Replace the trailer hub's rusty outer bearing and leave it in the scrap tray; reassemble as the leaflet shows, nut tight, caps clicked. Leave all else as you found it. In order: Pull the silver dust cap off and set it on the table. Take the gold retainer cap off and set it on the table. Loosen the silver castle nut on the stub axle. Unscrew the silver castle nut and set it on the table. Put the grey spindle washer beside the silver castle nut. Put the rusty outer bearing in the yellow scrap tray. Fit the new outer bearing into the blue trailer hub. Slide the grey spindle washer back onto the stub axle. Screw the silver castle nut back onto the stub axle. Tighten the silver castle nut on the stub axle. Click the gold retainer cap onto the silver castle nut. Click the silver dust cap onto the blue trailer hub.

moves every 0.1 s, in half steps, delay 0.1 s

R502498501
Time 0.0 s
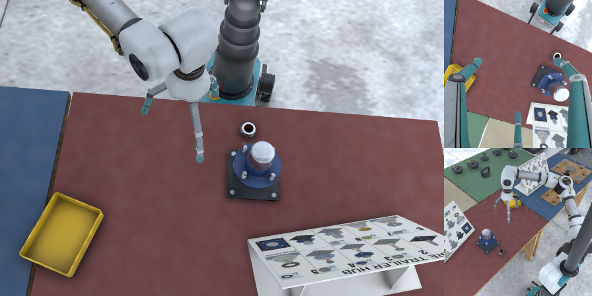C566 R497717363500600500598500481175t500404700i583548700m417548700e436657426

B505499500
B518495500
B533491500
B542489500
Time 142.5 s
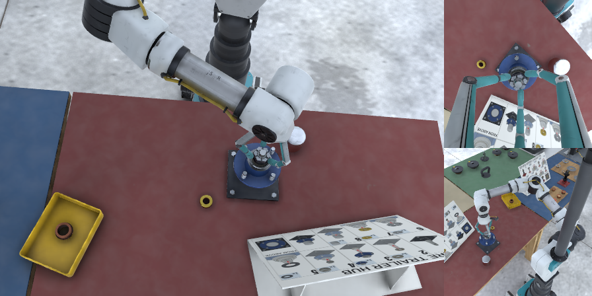C566 R544742355500600500599500514045t500471698i528510699m479519698e462661391

R502496501t500498501i500504500m496498501
R502484501500492500500
R502466501500484500500i499501500m501498500
R497438497500474500500t500504499i494498499m505497499
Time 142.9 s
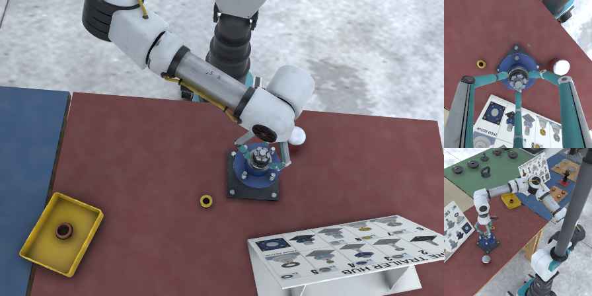C566 R543740355500600500599500517052t500467700i529516699m472517699e462660391

R486420489500466500500t500501500i499500500m500499500
R459430475500460500500
R431460458500456500500
R408504442500454500500
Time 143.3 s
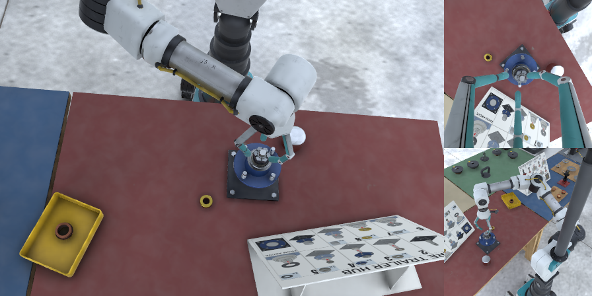C566 R538730351501600500593499536050t500469700i527516699m473516699e459657392

R398542437501454502500
R401572440499454502500
R411592445499456502500
R424608454498456501500
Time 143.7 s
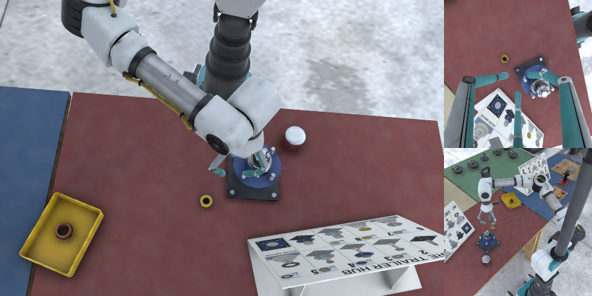C566 R524737342500600501583499556050t500469700i527516699m472516699e452662393

R436620461498456501500
R452622471498454501500
R467614481498454501500
R483590491500454500500
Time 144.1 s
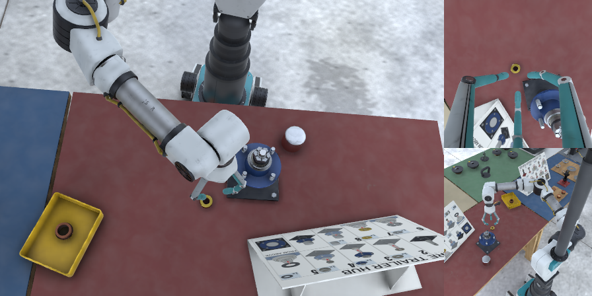C566 R514756336500600500566500575050t500469700i527516699m472516699e445673392

R493564496500456500500
R499538498498462501500
R502520501498470501500
R502510501
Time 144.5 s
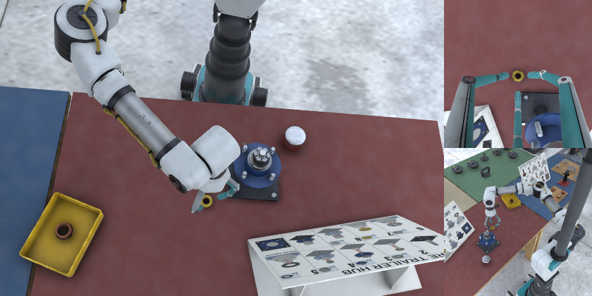C566 R512766335500600500547500588050t500469700i527516699m472516699e444681391

R502504501500490500500
R502500501
hold
hold
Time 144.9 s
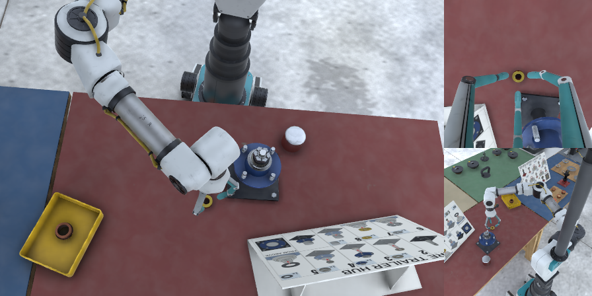C566 R512768335500600500542500591050t500469700i527516699m472516699e444682391

R501510502
R501526502
R501542502e503518497
R502546501
R502538501
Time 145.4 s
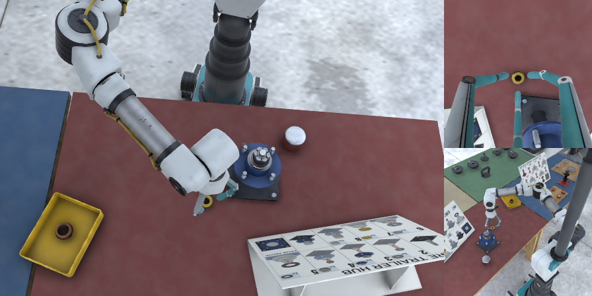C566 R512771335500600500542500591050t500469700i527516699m472516699e444683391

R502528501t500503500i498499500m502499500
Rt500508500i493496500m507496500
R502508501t500512500i490494500m510494500
Rt500512500i490494500m510494500
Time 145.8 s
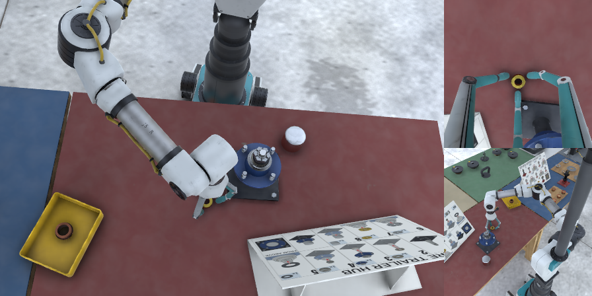C566 R512776335500600500542500591044t500472699i525514699m475514699e445685391

Rt500502500i499500500m501500500
Rt500512496i485491495m515491495
Rt500524490i470483486m531483486
R501502502t500533486i459476479m541477479
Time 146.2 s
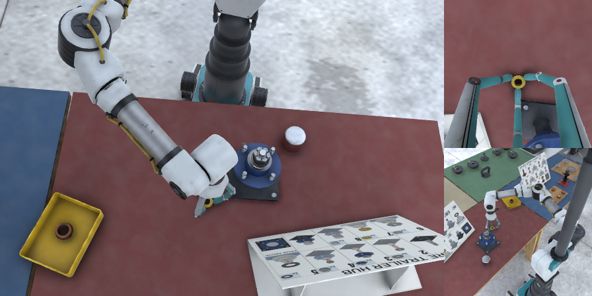C566 R512776335500600500542500591030t500479699i519511699m481511699e445685391

Rt500531487
R501494502501500502500
R501480502501498502500t500529488
R503454503501494502500m541477479
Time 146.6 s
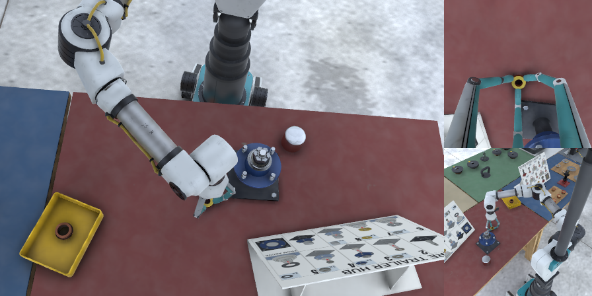C566 R512777335500600500542500591026t500482697i517511698m482511699e445685391

R507420504498490501500
R514392511498488501500
R522374516500486500500
R534366523501486502500
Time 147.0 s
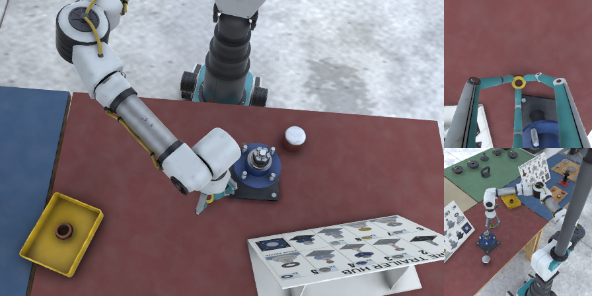C566 R513767335500600500538500593026t500483697i517511698m482511699e445680391

R548366529501486502500
R561372536501484502500
R572380545500484500500
R583392553502484499500
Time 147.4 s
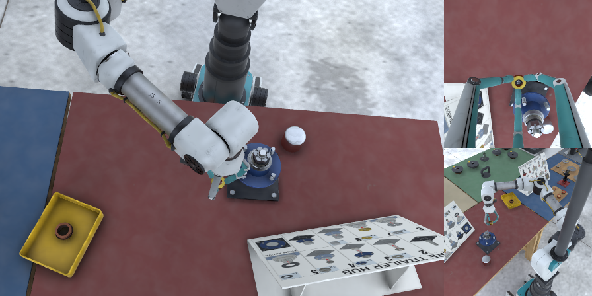C566 R519746339499600500531501595026t500483697i517511698m482511699e447670392

R593406560502486499500
R601432564502486499500t500528489
R598464563500486500500
R583496554500486500500
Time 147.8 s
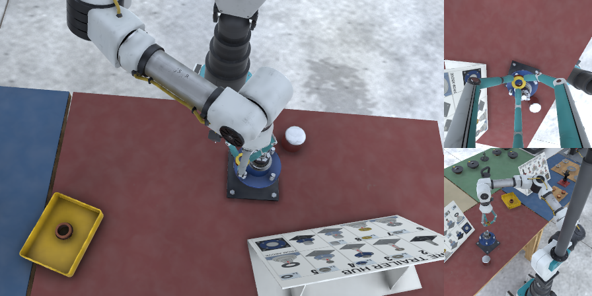C566 R532731347500600500522500597026t500483697i517511698m482511699e455662392

R557520537500486500500
R534528521500486500500
R516526510500488500500
hold
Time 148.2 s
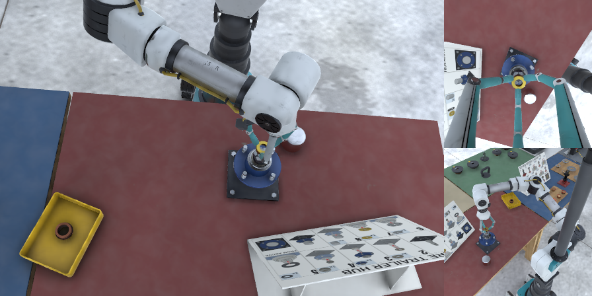C566 R543732354499600500515500599026t500483697i517511698m482511699e462662390

R503508503
R502502501500498500500
hold
hold
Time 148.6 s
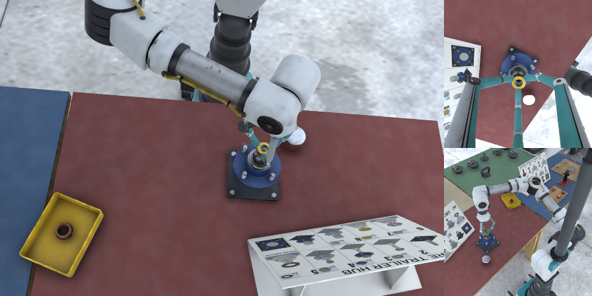C566 R544734355500600500511500599026t500483697i517511698m482511699e462663390

hold
R502504501e500500500
R502512501t500527490i460475479m542477479e500500500
R502520501e497506497
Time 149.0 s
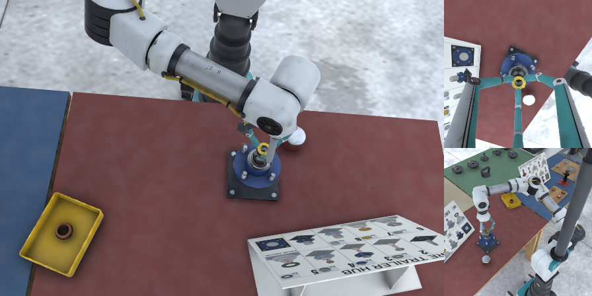C566 R544735354500600500511500599026t500483697i517511698m482511699e462663390

R502524501
R502526501
R501526502
R501524502
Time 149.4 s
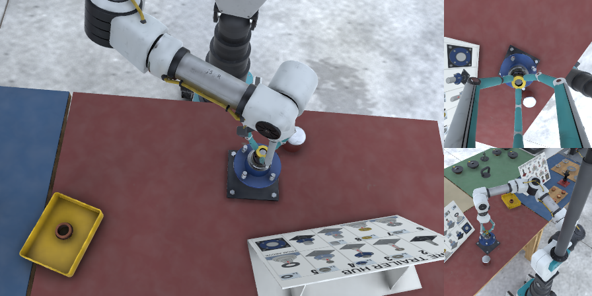C566 R544739354500600500511500599026t500482698i518510698m483511699e462664389

R501520502
R501520502
hold
R501516502i459478479m540477479
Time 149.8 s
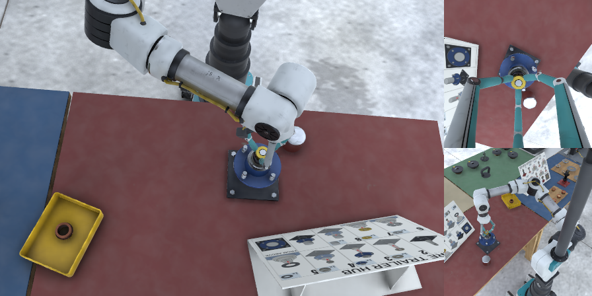C566 R544740354500600500511500599026t500482698i518510698m483511698e462665389

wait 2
R501506502t500530488i461478481m539477481
R501498502
R501494502
R501492502
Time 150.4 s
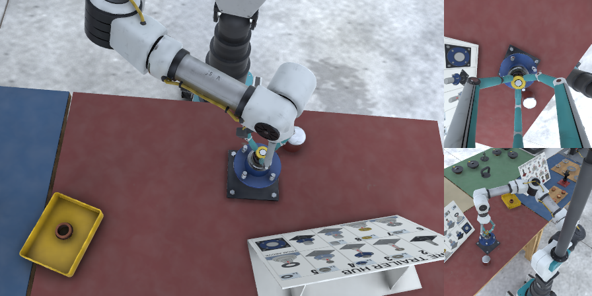C566 R544740355500600500511500599026t500482698i517510698m483510698e462665389

hold
R501494502500500500500
hold
hold
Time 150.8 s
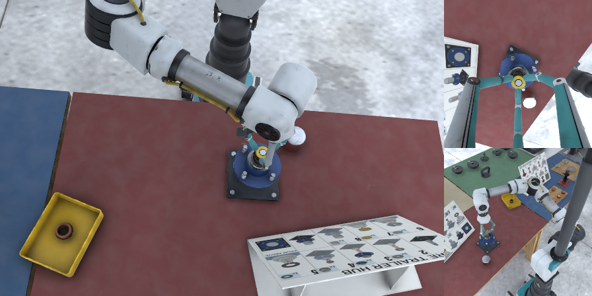C566 R544739354500600500511500599026t500482698i517510698m483511698e462665389

R501496502t500523492i470482487m531482486
R501498502t500508498i489494497m511494497
Rt500499500i501500500m499500500
Rt500499500i501500500m499501500
Rt500498500i502500500m499501500
Rt500498500i502501500m499501500
Rt500494500i505503500m496503500
Rt500492501i506503500m494504500
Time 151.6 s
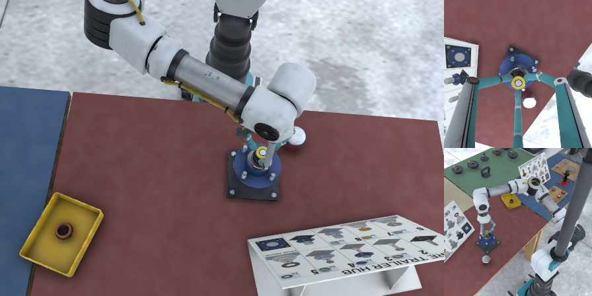C566 R543739354500600500511500599033t500479698i520512699m479512699e461665389

Ri505503500m495503500
Rt500496501i503501501m497501500
R505490503t500494500i505503500m496502500
R503476503t500489500i509505500m492504500
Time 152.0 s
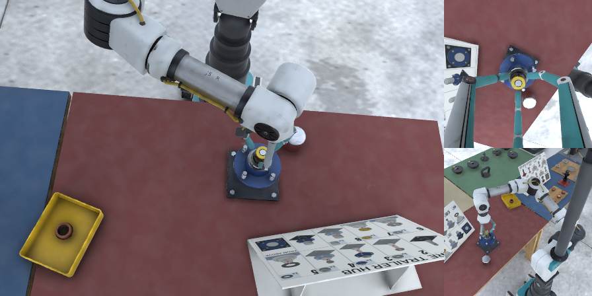C566 R543739354500600500511500599047t500471699i526515699m474516699e462665389

R511460509t500485500i513507500m488507500
R525450522i510506500m490506500
R549458544
R574482568
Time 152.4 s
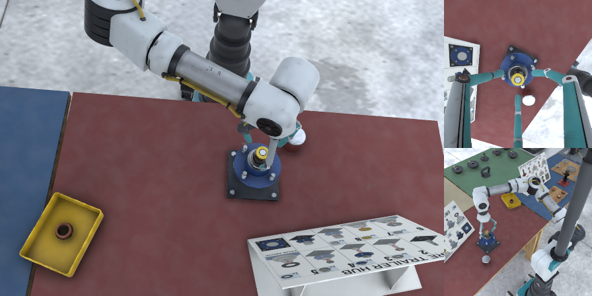C566 R544735355500600500511500599075t500455699i538522699m462522699e462662390

R592514583
R600540589
R597564586
R589582580
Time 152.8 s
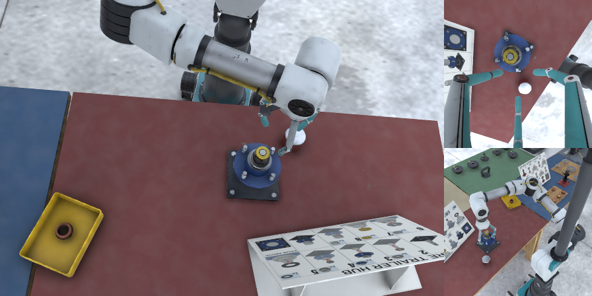C566 R557734367500600500511500599079t500454699i540523699m460523699e471661389

R575594569
R558600556
R541590540
R524572524
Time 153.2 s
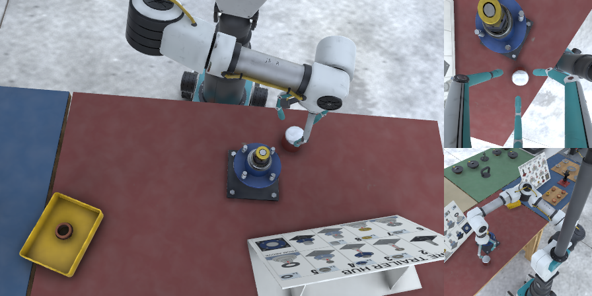C566 R569748378499600500511500599079t500454699i540523699m460523699e482666387

R512550513
R504530505
R503516503
hold
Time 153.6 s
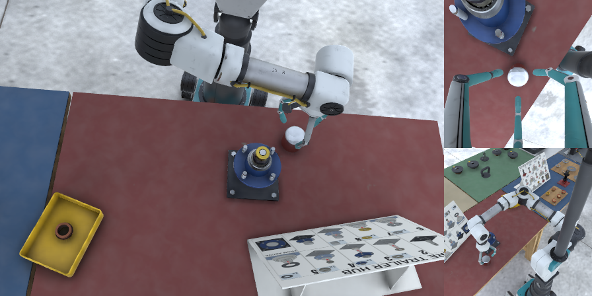C566 R572759381500600500511500599079t500454699i540523699m460523699e485671386

R502502501
hold
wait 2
R501508502
R501520502
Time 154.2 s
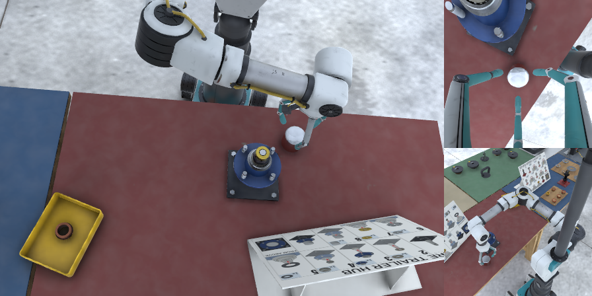C566 R573760381500600500511500599079t500454699i540523699m460523699e485672386

R501538502
R501550502
R501552502
R501544502
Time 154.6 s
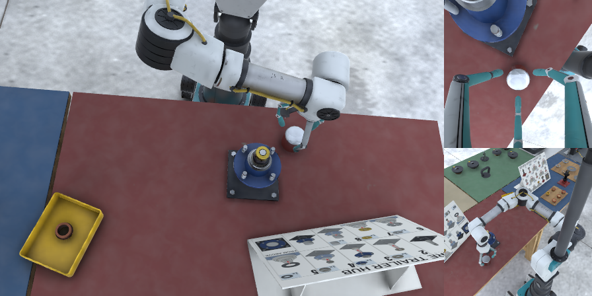C566 R572764381500600500511500599079t500454699i540523699m460523699e485674385

R502530501
R502518501t500503500i498499500m502498500
R502510501t500508500i493496500m507496500
R501506502t500512500i490494500m510494500
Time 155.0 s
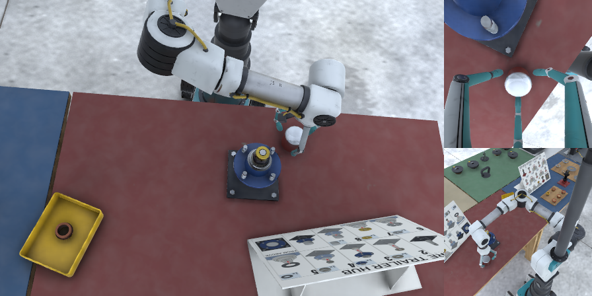C566 R572770381500600500511500599078t500455699i540523699m461523699e486677385

Rt500512500i490494500m510494500
Rt500511500i490494500m510494500
Rt500506499i492495499m508495499
Rt500518495i476486493m524486493
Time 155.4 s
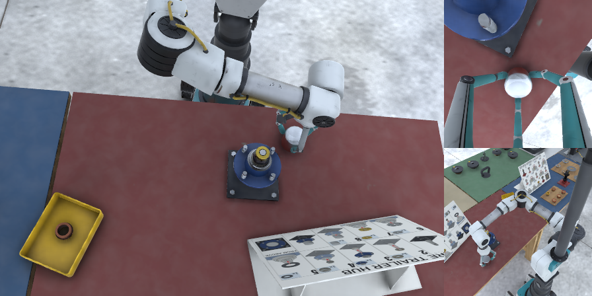C566 R572771381500600500511500599056t500467700i530517700m470518700e486678385

Rt500531489i461478484m539477484
Rt500533488i458476482m543475481
R502492501t500532490
R503478503
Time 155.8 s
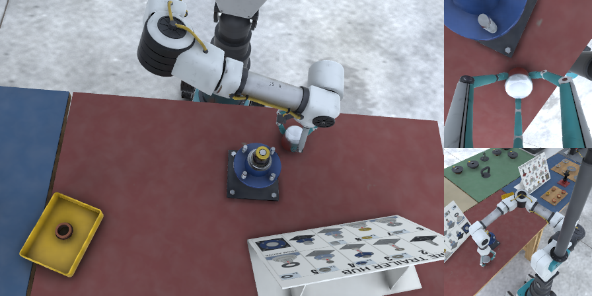C566 R572771381500600500511500599052t500469698i529517699m471518699e486678385

R500452500t500530491
R498422499
R489394491
R480376483
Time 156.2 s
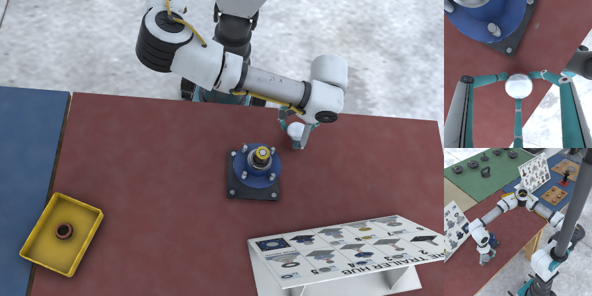C566 R572764380500600500511500599052t500469698i529517699m471518699e485675385

R469368474
R460368464
R449374455
R440382445
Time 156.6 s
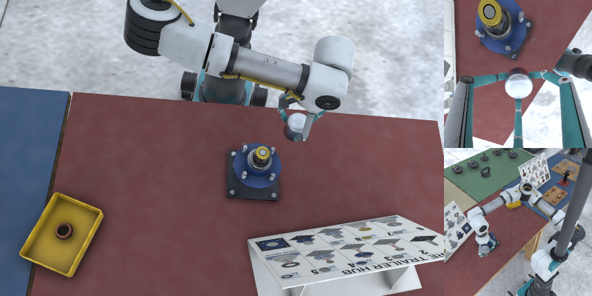C566 R567744376500600500511500599052t500469698i529517699m471518699e480665387

R429394436
R420406428
R415432425i458477482m542473481
R415462425
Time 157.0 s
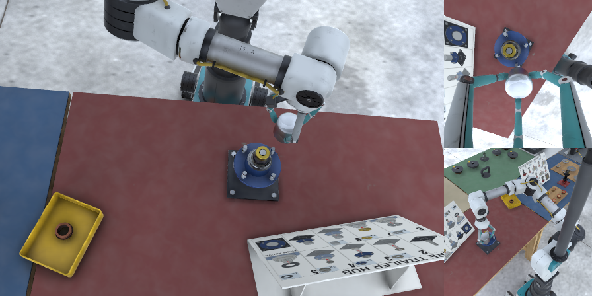C566 R556727365500600500511500599052t500469698i529517699m471518699e471658390

R429494438e456506505
R451518456m543475482e469512501
R476526476
R491524490
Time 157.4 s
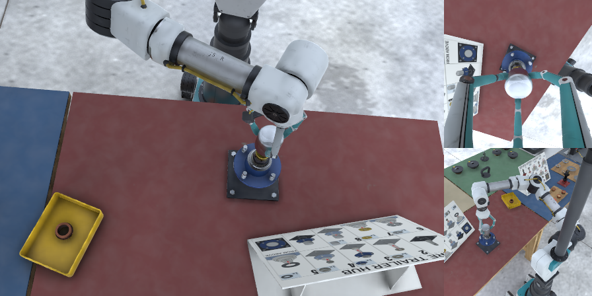C566 R544726356500600500511500599052t500469698i528517699m470517699e463658391

R499516498
R502508501498498501500
hold
hold
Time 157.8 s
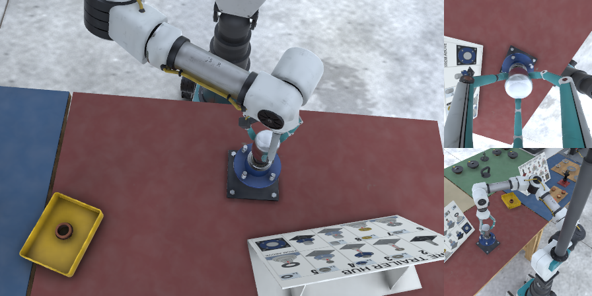C566 R544729355500600500511500599052t500469698i528517699m471518699e462660391

R502498501
hold
R502500501
R501508502
R500520500500502500500
R500534500
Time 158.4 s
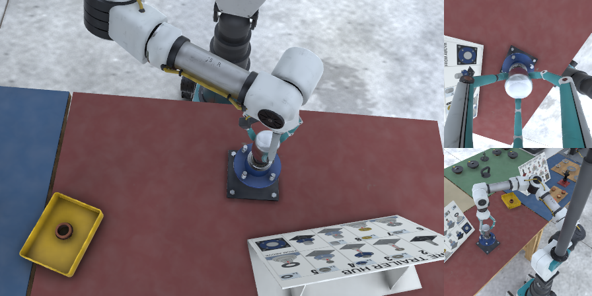C566 R544729355500600500510500599052t500469698i528517699m471518699e462660391

R500542500
R501546502
R501544502
R502538501
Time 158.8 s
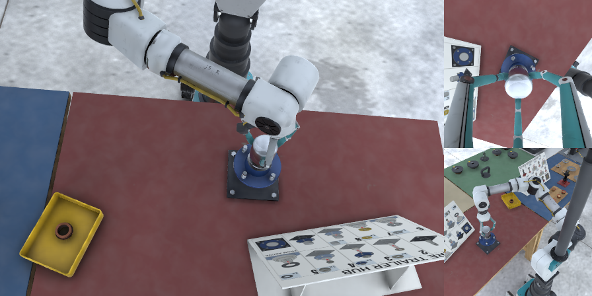C566 R543735354500600500511500599052t500469698i528517699m471518699e461663390

R502534501
R502530501t500529492m544475481
R502530501
R502528501
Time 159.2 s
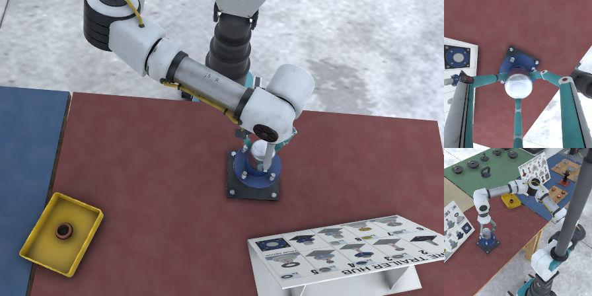C566 R543741354500600500511500599052t500469698i528517699m471518699e461666389

R500524500
R501520502
hold
hold
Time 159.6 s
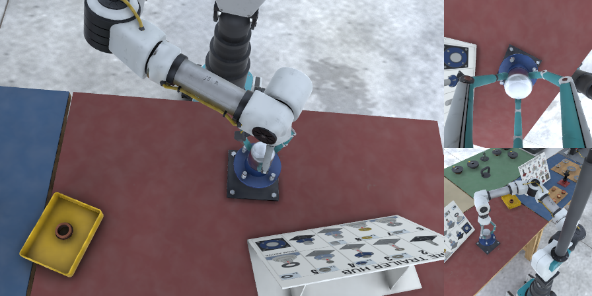C566 R543744354501600500511500599052t500469698i528517698m471517699e461667389

R500506500t500532490i460476484m542476483
R500498500
R500492500
R501490502
R501490502
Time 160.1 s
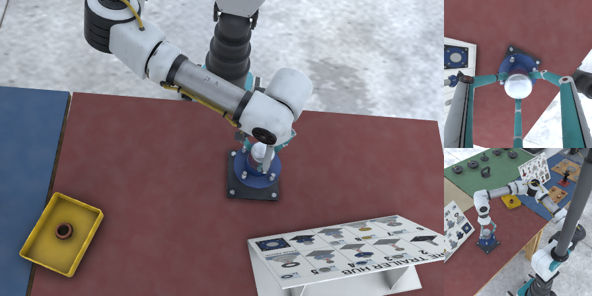C566 R543743354500600500511500599052t500469698i528517698m471517699e461667389

hold
hold
R501494502t500516496i479487494m522487494
Rt500499500i500500501m500500501
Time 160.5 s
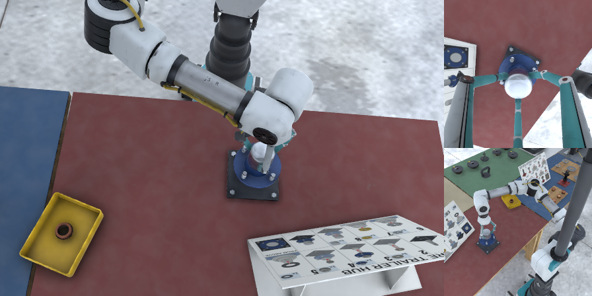C566 R543743354500600500511500599052t500469698i528517698m470518699e461667389

R501496502i501500500m499500500
Rt500499500i501500500m499501500
Rt500499500i501500499m500500499
Rt500498500i502501500m499501500
Rt500490501i507504500m494504500
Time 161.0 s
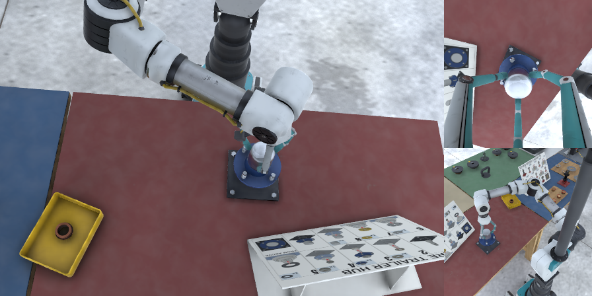C566 R543743354500600500511500599058t500466698i530518699m467519700e461667389

Rt500489501i508504501m492504500
Rm494503500
Rm498500500
R502490501
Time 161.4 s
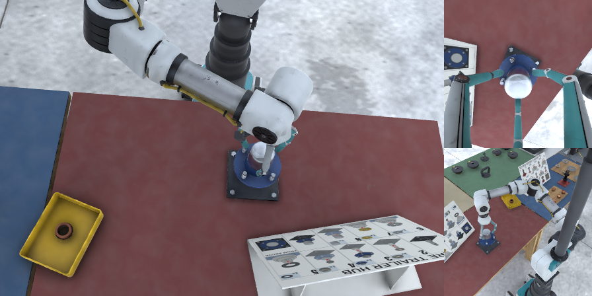C566 R543743354500600500511500599077t500456699i538522700m460523700e461667389

R502478501i501501500
R503450503t500494501i505503500m496503500
R503420503t500489501i510506500m491505500
R505394511t500485500i514508500m487508500
